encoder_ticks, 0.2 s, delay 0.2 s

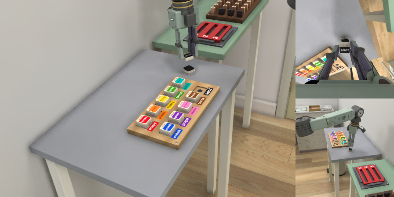R joints 88 102 -84 87 -73 100 55, 611 -363 74, -7 10 -99, -82 -58 0, 32. Torso joints 578. Camera 540 672 624, 17 -80 -57, -99 -15 -8
3054,3204,1089,3039,1216,3189,2678,32,578

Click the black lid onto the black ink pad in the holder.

3061,3223,1071,3054,1235,3177,2593,23,579
